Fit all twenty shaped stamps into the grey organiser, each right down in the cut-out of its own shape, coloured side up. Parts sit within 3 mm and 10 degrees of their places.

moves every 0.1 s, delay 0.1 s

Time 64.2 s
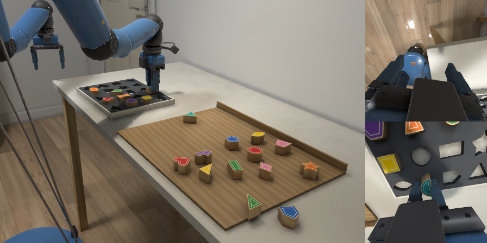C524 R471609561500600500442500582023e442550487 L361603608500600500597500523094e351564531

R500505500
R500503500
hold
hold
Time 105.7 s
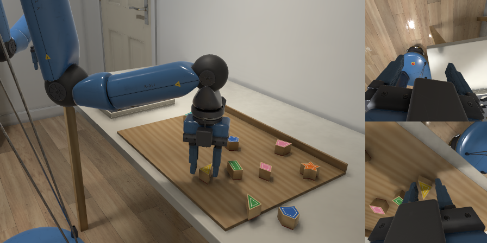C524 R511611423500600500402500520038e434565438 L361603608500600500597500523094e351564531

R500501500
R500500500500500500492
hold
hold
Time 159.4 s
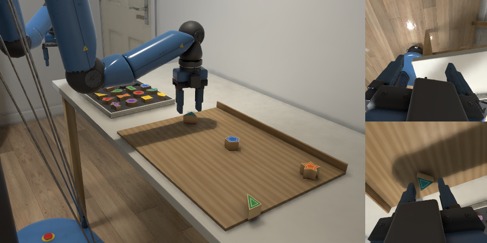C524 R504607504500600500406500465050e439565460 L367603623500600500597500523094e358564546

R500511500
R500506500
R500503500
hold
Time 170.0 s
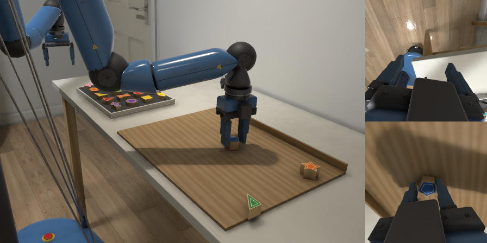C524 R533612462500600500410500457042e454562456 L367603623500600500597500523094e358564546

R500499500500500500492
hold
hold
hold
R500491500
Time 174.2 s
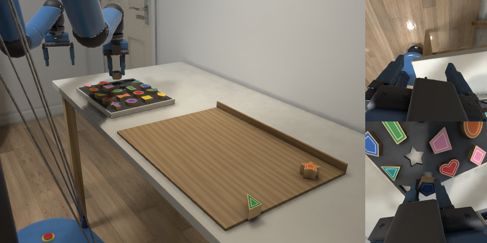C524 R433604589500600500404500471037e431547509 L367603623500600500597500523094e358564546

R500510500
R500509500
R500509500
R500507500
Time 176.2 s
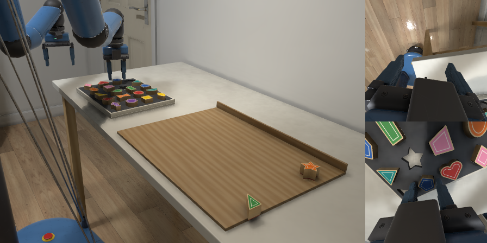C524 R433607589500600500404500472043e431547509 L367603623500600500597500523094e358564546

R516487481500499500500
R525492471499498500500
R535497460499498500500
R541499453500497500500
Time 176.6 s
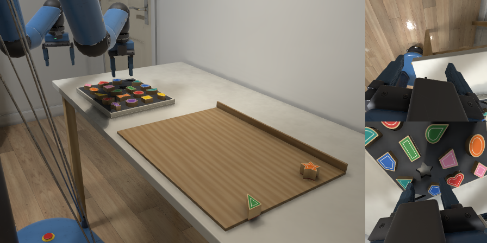C524 R442602579500600500405500470055e434552502 L367603623500600500597500523094e358564546

R544500449500497500500
R545501448499497500500
R545501448499497500500
R544500449499497500500
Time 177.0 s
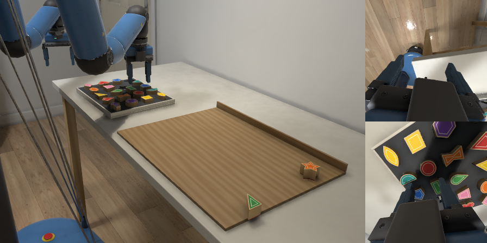C524 R461602557500600501406500466055e438560484 L367603623500600500597500523094e358564546

R544500449499497500500
R545501448499497499500
R545501448499497499500
R545500449499497499500
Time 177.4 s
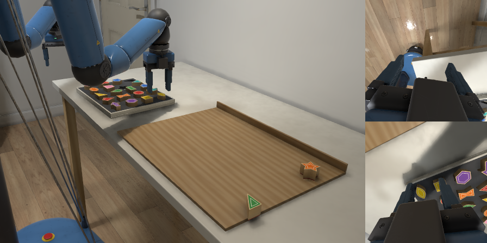C524 R481602535500600500408500461055e440563471 L367603623500600500597500523094e358564546

R545500449500497499500
R545501448500497500500
R545501448499497500500
R546500449499497499500
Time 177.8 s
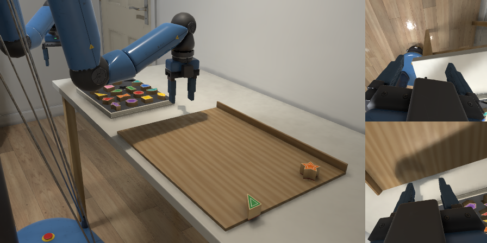C524 R500602512499600501410500457055e440564463 L367603623500600500597500523094e358564546

R546500449499497499500
R546500448499497499500
R546500448499496499500
R545500449499496499500
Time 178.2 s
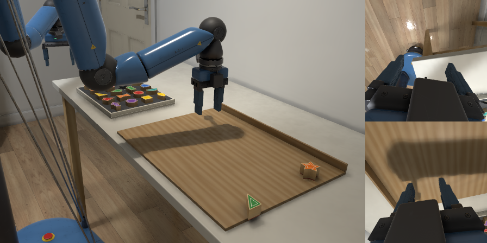C524 R520602490500600501412500453055e447563462 L367603623500600500597500523094e358564546

R545500449499497500500
R546500448499497500500
R546500448499497499500
R546500448499497499500
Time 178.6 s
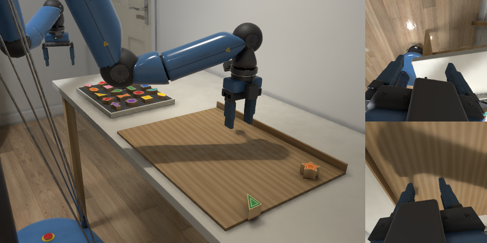C524 R539602467499600500414500448055e460560459 L367603623500600500597500523094e358564546

R546499448500497499500
R545499448500497499500
R544500450499497499500
R541500453499497500500
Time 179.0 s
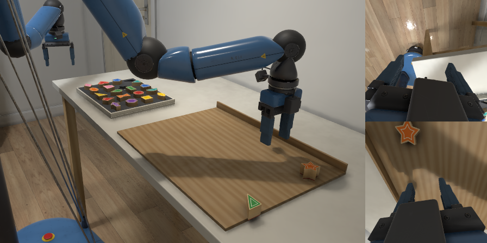C524 R559602445500600501417500445055e477552452 L367603623500600500597500523094e358564546

R534501461
R526503471500499499500
R516504482
R509504490499499499500
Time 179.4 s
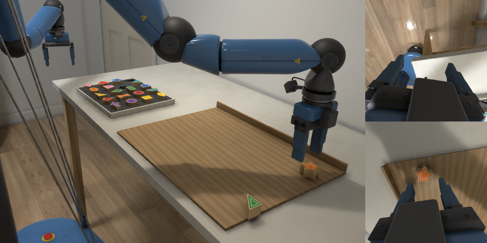C524 R572603430499600501418500442055e493540444 L367603623500600500597500523094e358564546

R504503495
hold
hold
R500505500
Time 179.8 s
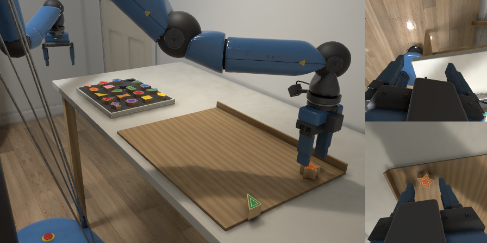C524 R573604428500600500419500442055e495537443 L367603623500600500597500523094e358564546

R500511500
R500514500
R501514500500500500491
R500511500
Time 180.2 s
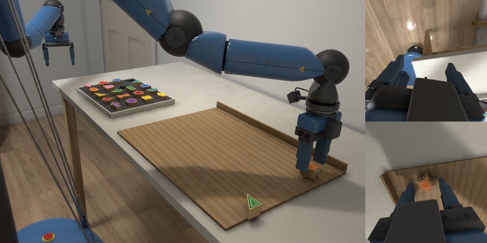C524 R573609428500600500419500442055e496536442 L367603623500600500597500523094e358564546

R500506500
R500502500
hold
hold
hold
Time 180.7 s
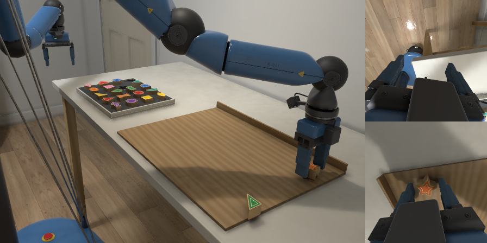C524 R574612428500600500419500442055e497535442 L367603623500600500597500523094e358564546

hold
R500500500500500500491
hold
hold
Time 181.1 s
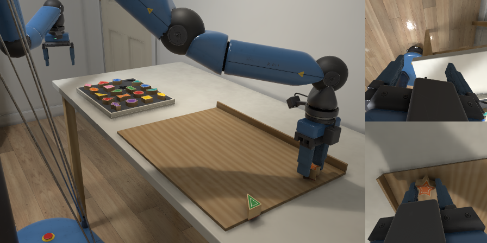C524 R574612428500600500419500442041e497535442 L367603623500600500597500523094e358564546

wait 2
R500491500
R499482501
R497476503
R492476508
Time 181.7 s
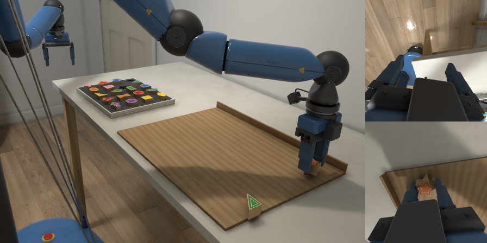C524 R574608428500600500419500442041e496536443 L367603623500600500597500523094e358564546

R484482518
R474491529
R465497540
R458500547
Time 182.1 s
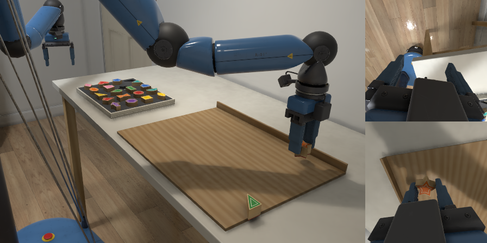C524 R567600436500600500419500442041e487545447 L367603623500600500597500523094e358564546

R454501551
R454501552
R454501551
R454501551
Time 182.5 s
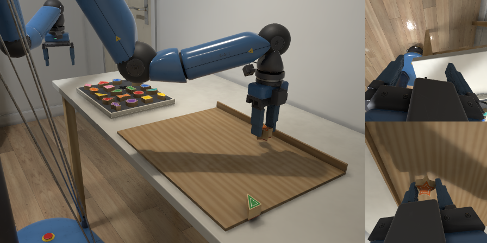C524 R548600457501600499419500442041e469557456 L367603623500600500597500523094e358564546

R455501551
R455501551
R454500551
R454500551
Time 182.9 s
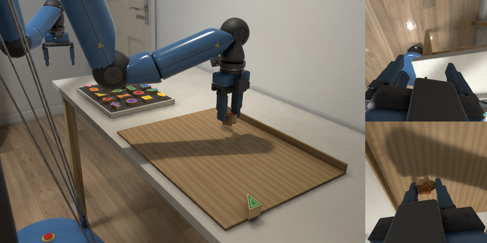C524 R528600479500600499419500442041e453562461 L367603623500600500597500523094e358564546

R455501552
R455501552
R455501551
R454501551
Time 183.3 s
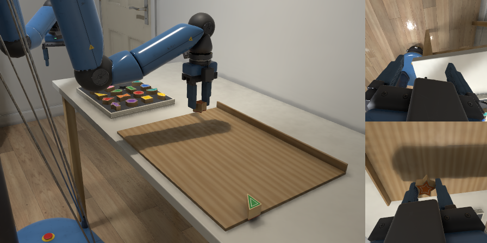C524 R508600502500600499419500442041e443564462 L367603623500600500597500523094e358564546

R454500551
R455500551
R455500552
R455500553
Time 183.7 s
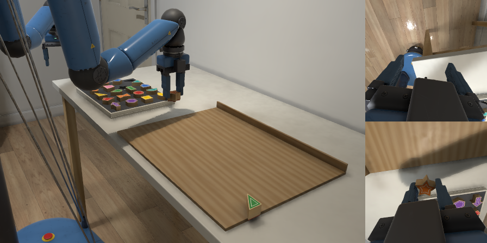C524 R488600524500600499419500442041e439564465 L367603623500600500597500523094e358564546

R454501552
R454500552
R454500552
R455500552
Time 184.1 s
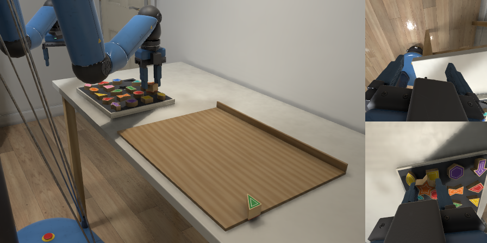C524 R469600546500600499419500442041e439562476 L367603623500600500597500523094e358564546

R457500549
R459500545
R466502538
R474505529
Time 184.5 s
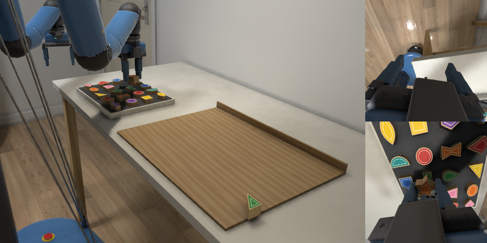C524 R450600567500600499419500442041e436558491 L367603623500600500597500523094e358564546

R483506519
R490506512
R495505506501500500500
R498502503
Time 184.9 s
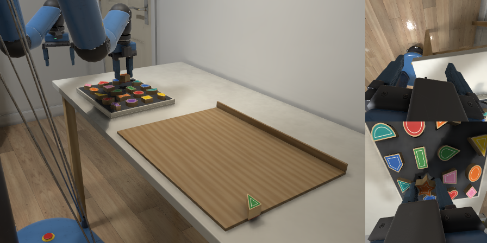C524 R442603576500600499419500442041e434554498 L367603623500600500597500523094e358564546

hold
hold
hold
R499506499
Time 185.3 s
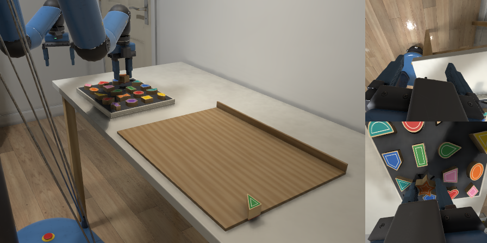C524 R441603577500600500419500442041e434554498 L367603623500600500597500523094e358564546

R499511499
R500512499
R500510500
R500509500
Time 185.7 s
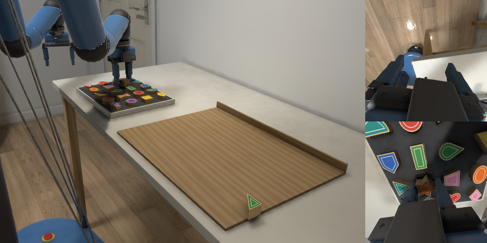C524 R441608577500600500419500442041e434554498 L367603623500600500597500523094e358564546

R500509500
R500507500
R500506500
hold
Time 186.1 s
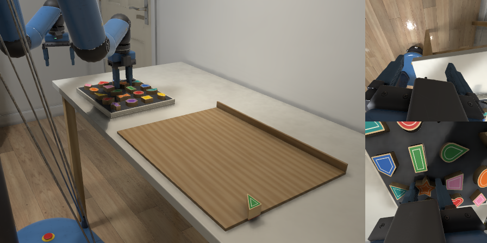C524 R441611577500600500419500442041e434554497 L367603623500600500597500523094e358564546

hold
hold
R500500500500500500505
hold
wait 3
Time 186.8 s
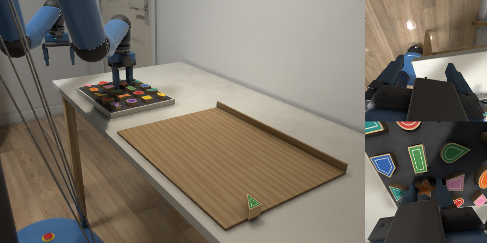C524 R441612577500600500419500442046e434554497 L367603623500600500597500523094e358564546

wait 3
R500490500
R500482499
R502480496500501500500
R505482490500501500494
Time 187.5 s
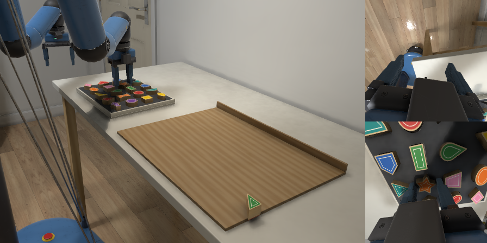C524 R441608577500600500419500442046e434554497 L367603623500600500597500523094e358564546

R510487479500502500500
R516493466500504500500
R523497454500505500500
R528499445499506500500
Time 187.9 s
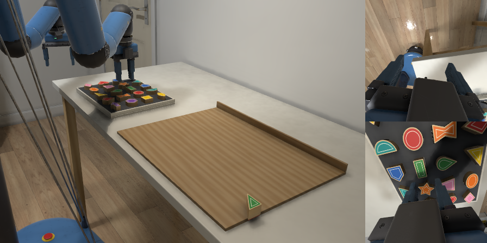C524 R445602568500600501416500445040e435558490 L367604623500600500597500523094e358564546

R530500441499506500500
R530501441499506500500
R529501441499507500500
R529501441499507500500
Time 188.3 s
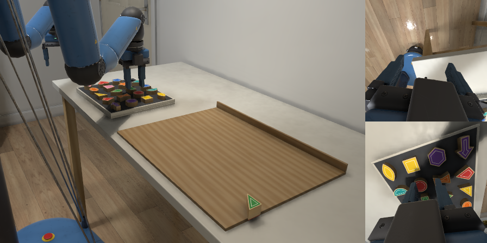C524 R458602543500600500412500453040e435564469 L367603623500600500597500523094e358564546

R530501441499506499500
R530500441499506499500
R530500441499507500500
R530501441500507500500
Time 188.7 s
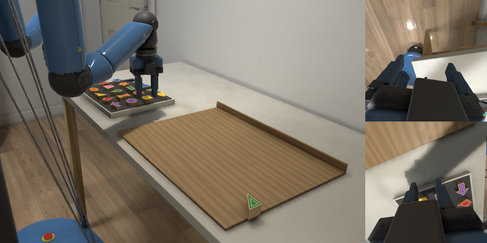C524 R471602517500600500408500462040e429565453 L367603623500600500597500523094e358564546

R530501441499506499500
R530500441499506499500
R530500441499507499500
R530501441499507499500
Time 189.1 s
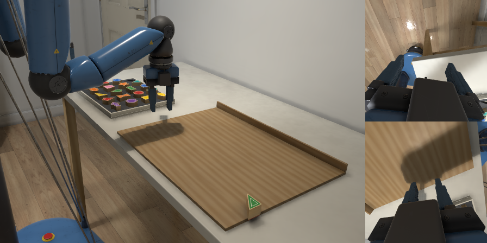C524 R484602492499600501404500471040e421564448 L367603623500600500597500523094e358564546

R531501441499506499500
R531500441498506500500
R531500441498506500500
R531500440499506499500
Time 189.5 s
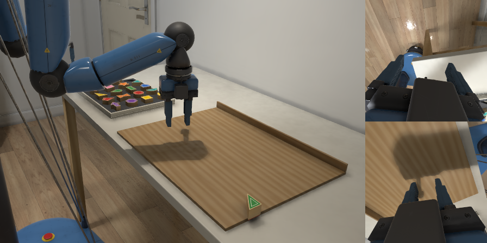C524 R497602466499600501402500481040e421565453 L367603623500600500597500523094e358564546

R530501440499507499500
R530500440498507500500
R531500440498506500500
R531500440499506500500
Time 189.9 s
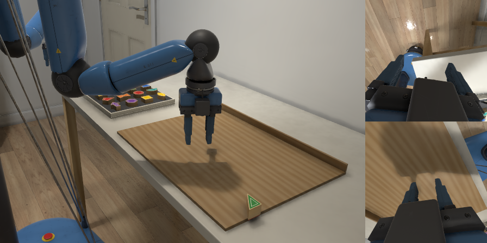C524 R510602440500600501400500491040e434565454 L367603623500600500597500523094e358564546

R531500440499507500500
R531500440499507500500
R529499442499506499500
R527499446499505499500
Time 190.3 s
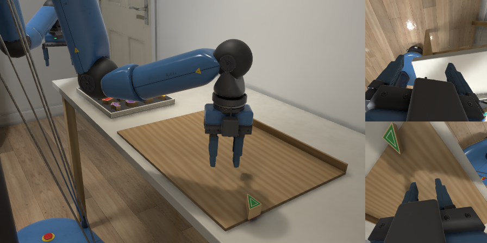C524 R523602415499600501400499501040e452562445 L367603623500600500597500523094e358564546

R523502455499505500500
R518504466499504500500
R511505479
R506504488499501499500
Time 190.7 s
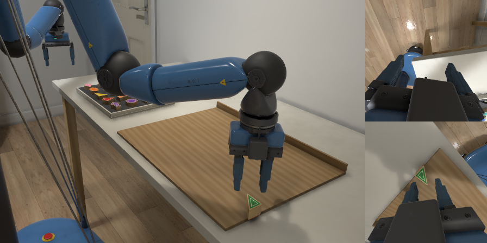C524 R533603395499600501400499508040e465556435 L367603623500600500597500523094e358564546

R503502495
R501501499
R500500500500500500500
R500500500
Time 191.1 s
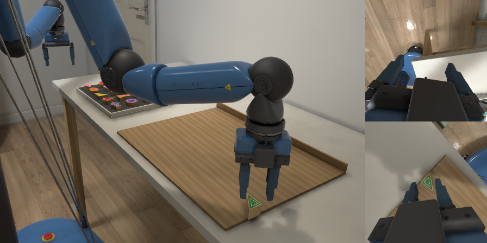C524 R534604392500600500400500509040e466555433 L367603623500600500597500523094e358564546

R500501500
R500506500
R500511500
R500514500
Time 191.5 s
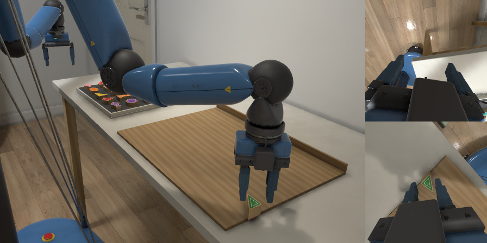C524 R534606392500600500400500509040e466555433 L367603623500600500597500523094e358564546

R500514500500500500491
R500510500
R500506500
R500503500
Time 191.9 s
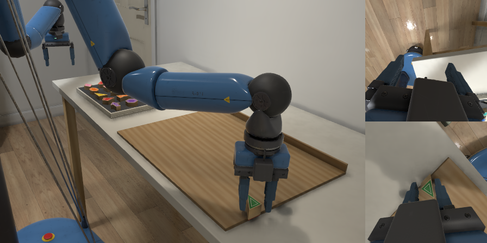C524 R534611392500600500400500509031e466555433 L367603623500600500597500523094e358564546

hold
hold
R500500500500500500492
hold
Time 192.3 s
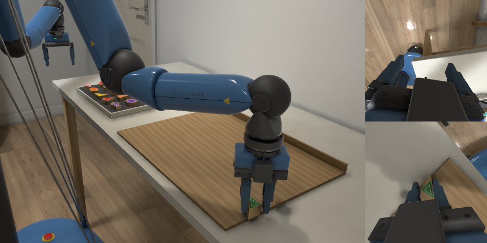C524 R534612392500600500400500509025e466555433 L367603623500600500597500523094e358564546

hold
hold
R500491500
R500482501
R498476504500499500500
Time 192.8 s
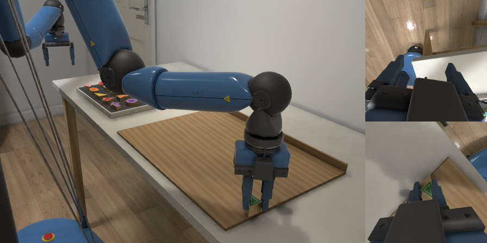C524 R534609392500600500400500509025e466555433 L367603623500600500597500523094e358564546

R495475510500498500500
R491482522500495500500
R486490535500492500500
R480497548500489500500
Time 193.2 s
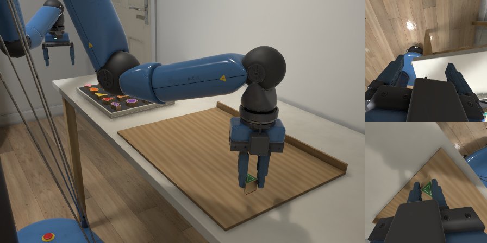C524 R531601399500600500400500503025e464557436 L367603623500600500597500523094e358564546

R476500557500488500500
R474500561501487501500
R474500562501486501500
R474501562501486500500
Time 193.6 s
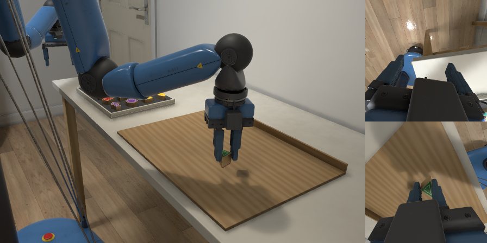C524 R521600424500600500401500484025e450563447 L367603623500600500597500523094e358564546

R473501562501487500500
R474500562500487501500
R474500562500486501500
R474501562501486500500
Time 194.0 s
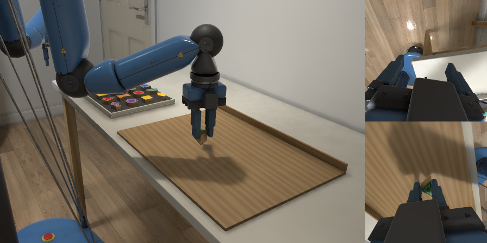C524 R510600451500600499407500464025e435565454 L367603623500600500597500523094e358564546

R474501562501486500500
R475500562501486500500
R475500562501487501500
R475501562501487501500
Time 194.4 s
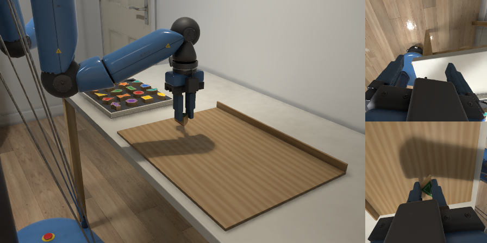C524 R498600478501600499416500445025e426565453 L367603623500600500597500523094e358564546

R475501562502486500500
R474500563502486500500
R474500563501487501500
R474500563501487501500
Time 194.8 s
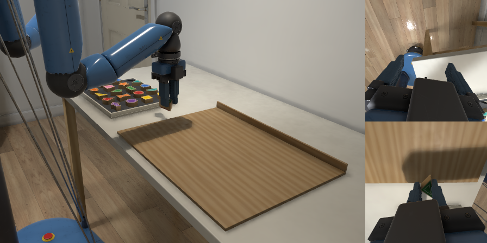C524 R487600505501600499429500429025e429565454 L367603623500600500597500523094e358564546

R475500563501486501500
R475500564501486501500
R474500563501486500500
R474500563501486500500
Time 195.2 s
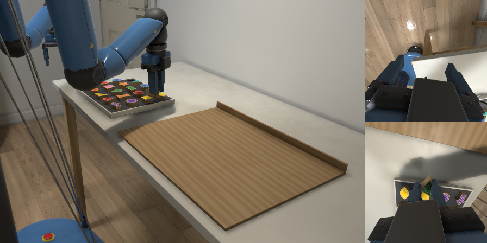C524 R475600533500600499446499416025e436564465 L367603623500600500597500523094e358564546

R474500563501487501500
R474499564501487501500
R475499564501486500500
R475499563501486500500
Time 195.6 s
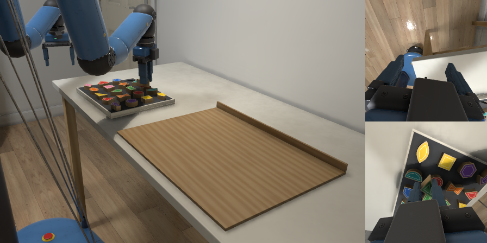C524 R464600560500600499464499407025e440560483 L367603623500600500597500523094e358564546

R474499563501487501500
R475499560501487501500
R477499556501488500500
R481501546501490500500
